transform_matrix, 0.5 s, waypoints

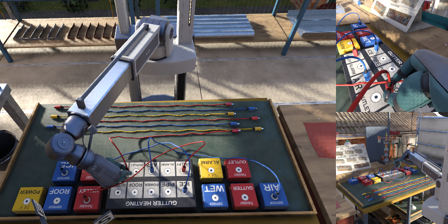R 768 -116 106, -34 46 -82, 78 62 2, 0, tips 14 39 122, 16 62 122, 7 33 70, -8 29 63, -17 31 56. Base. Camera 1142 6 849, -64 4 -77, 6 100 0
matrix: -0.518 0.783 -0.345 0.768 0.632 0.622 0.463 -0.116 0.577 0.022 -0.817 0.106; gripper: 0.000; thumb: 0.014 0.039 0.122; index: 0.016 0.062 0.122; middle: 0.007 0.033 0.070; ring: -0.008 0.029 0.063; little: -0.017 0.031 0.056
base: 0.000 0.000 0.000

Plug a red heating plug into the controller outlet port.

matrix: -0.577 0.719 -0.389 0.772 0.578 0.695 0.427 -0.114 0.577 0.021 -0.816 0.106; thumb: 0.017 0.060 0.113; index: 0.019 0.045 0.117; middle: 0.007 0.033 0.069; ring: -0.008 0.028 0.063; little: -0.016 0.031 0.057
